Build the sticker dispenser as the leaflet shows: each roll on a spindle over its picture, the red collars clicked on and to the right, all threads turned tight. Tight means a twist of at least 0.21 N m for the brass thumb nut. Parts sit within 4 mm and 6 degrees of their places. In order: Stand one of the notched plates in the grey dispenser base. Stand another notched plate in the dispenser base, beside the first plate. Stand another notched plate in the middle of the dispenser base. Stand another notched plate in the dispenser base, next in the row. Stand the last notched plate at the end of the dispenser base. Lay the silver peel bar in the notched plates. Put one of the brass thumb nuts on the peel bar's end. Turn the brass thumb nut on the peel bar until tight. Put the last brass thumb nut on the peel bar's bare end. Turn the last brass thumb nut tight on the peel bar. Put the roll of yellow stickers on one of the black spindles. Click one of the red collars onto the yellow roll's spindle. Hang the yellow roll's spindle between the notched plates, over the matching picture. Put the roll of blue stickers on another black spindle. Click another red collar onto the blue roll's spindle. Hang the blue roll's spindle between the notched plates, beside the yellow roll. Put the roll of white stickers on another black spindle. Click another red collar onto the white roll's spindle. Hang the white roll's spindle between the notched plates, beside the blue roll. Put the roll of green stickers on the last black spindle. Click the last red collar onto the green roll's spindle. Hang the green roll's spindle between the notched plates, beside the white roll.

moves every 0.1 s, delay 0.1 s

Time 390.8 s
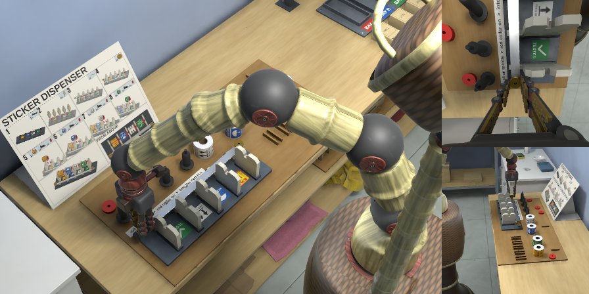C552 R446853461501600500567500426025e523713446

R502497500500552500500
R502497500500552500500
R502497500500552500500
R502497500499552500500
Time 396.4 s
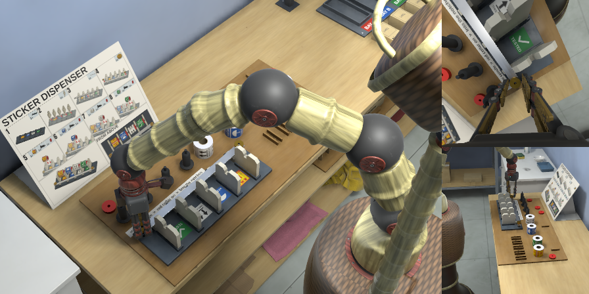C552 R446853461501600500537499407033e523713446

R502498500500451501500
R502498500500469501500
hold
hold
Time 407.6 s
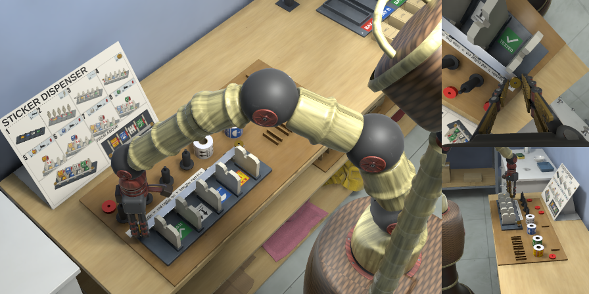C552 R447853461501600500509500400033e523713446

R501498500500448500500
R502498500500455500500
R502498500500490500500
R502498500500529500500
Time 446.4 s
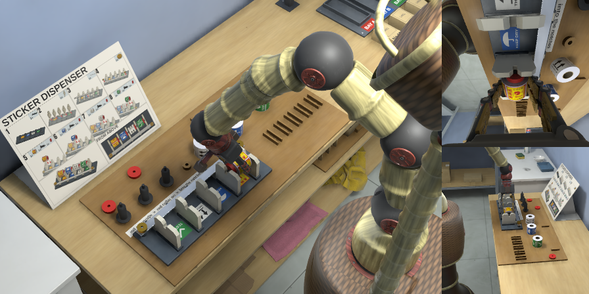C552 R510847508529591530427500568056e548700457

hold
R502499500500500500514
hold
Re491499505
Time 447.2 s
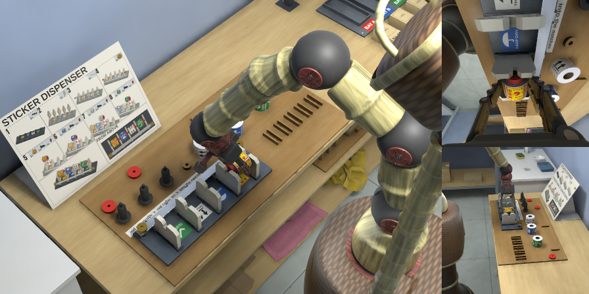C552 R510848508529591530427501568062e547700458

R501499500
hold
hold
hold
R502492500
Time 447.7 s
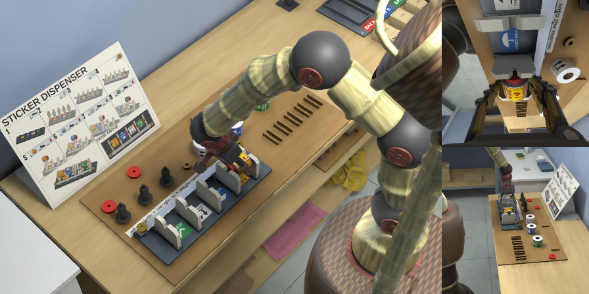C552 R510848508529591530427500568070e546700458

R502483501
R501468504499500501500
R501459510498500502500
R501465527494500504500
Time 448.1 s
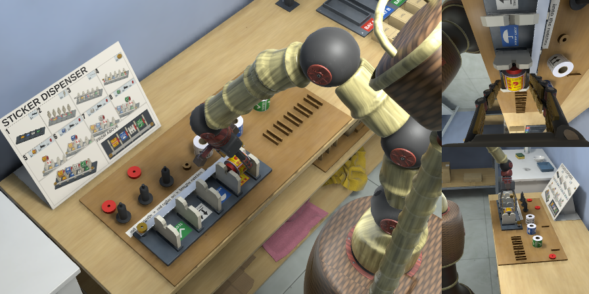C552 R510839509528591530427500568070e550697456

R501477543491499507503
R500489555490499509500
R500496557490499509500
R500499556490499510500
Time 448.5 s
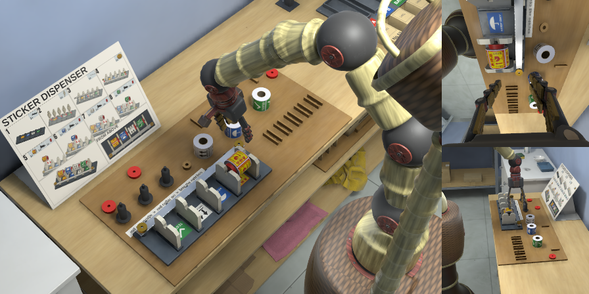C552 R510831527517597518426501567070e558693463

R500500554490499510500
R500508548491499509500
R500518540493499507500
R500528525496499505500
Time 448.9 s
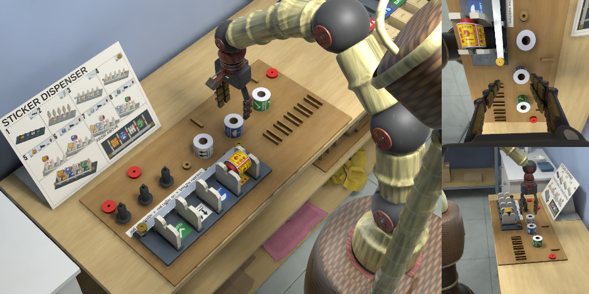C552 R509834549504600502425502566073e558698480

R500532511
R501528501500500501500
R500518498
R500508498
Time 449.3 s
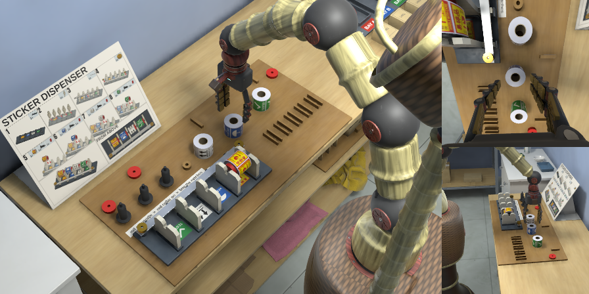C552 R509846554501600498425502566073e556707490

R501502498
hold
hold
hold
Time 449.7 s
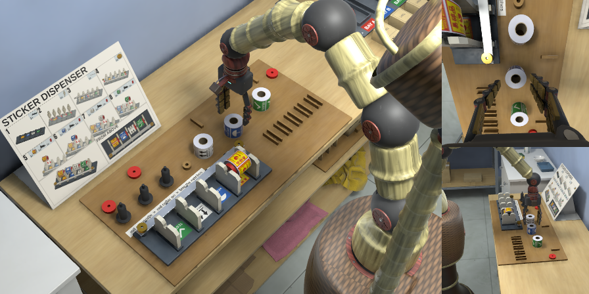C552 R509848554501600499425501566073e555708491

hold
R499498498
hold
R500498498
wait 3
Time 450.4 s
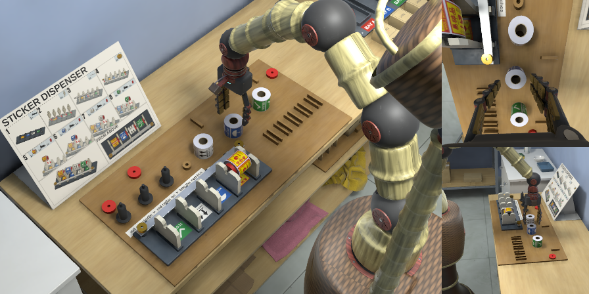C552 R509848553501600499425501566073e555708490

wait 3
R500503499
R500509499
R500517499
R500521499500500500474
R500519498
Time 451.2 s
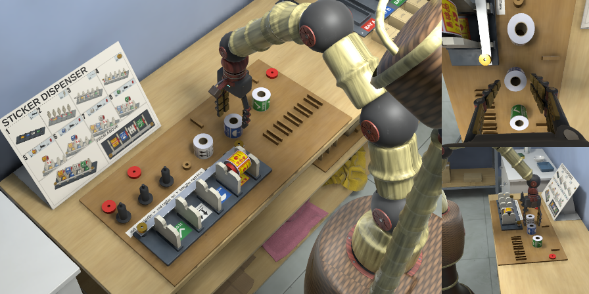C552 R508852554501600499425501566073e553710492

R500513499
R501505499
hold
hold
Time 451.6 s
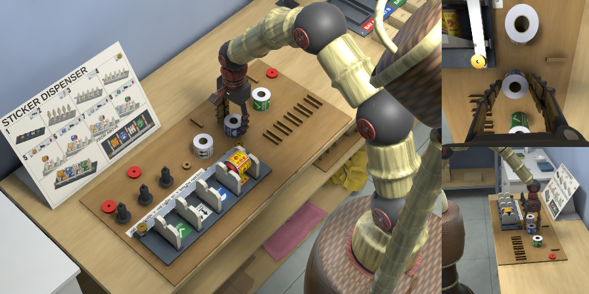C552 R508859553501600499425502566063e552714494

hold
hold
hold
R500492499
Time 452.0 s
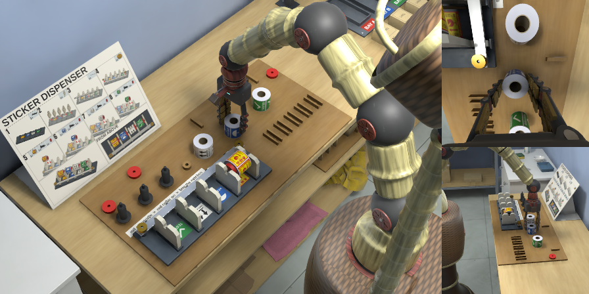C552 R508858553501600499425501566056e552713494

R500483499
R501467499
R500455496
R493449491
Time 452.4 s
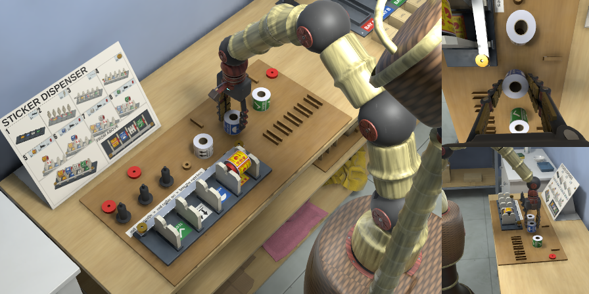C552 R508852553501600499425501566056e554710492

R484453482500500500500
R473469471
R464485463
R460495459
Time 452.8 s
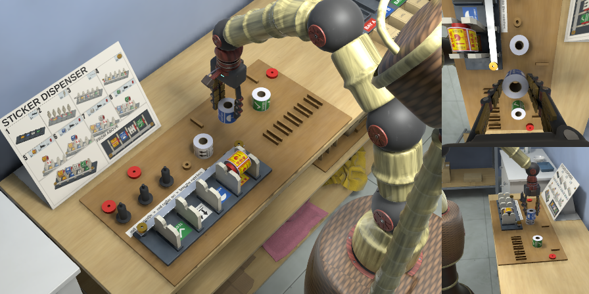C552 R502834547500600500425500566056e556701482

R460497459
R461498459
R462498459
R462498459
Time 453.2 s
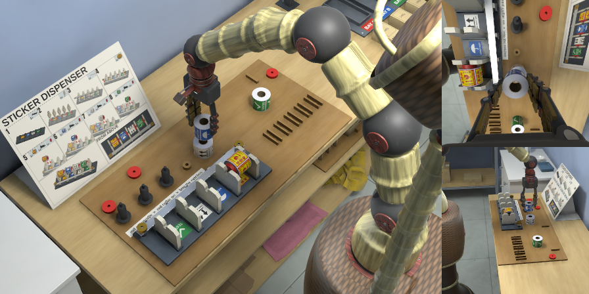C552 R485833530502600500425501566056e548701474

R461498459
R461498459
R461498459
R462498459
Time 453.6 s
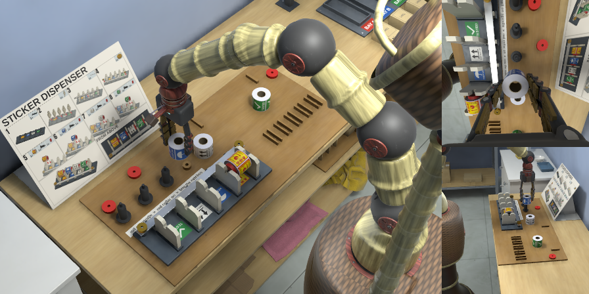C552 R468833512502600500425501566056e540702467

R462498461
R464498463
R469499467
R481504479
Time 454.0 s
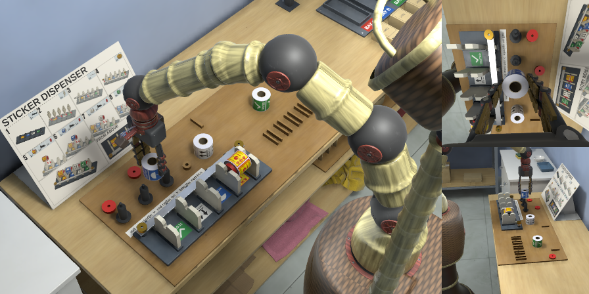C552 R451833495502600500425501566056e531705460

R493509491
R500507499
hold
hold
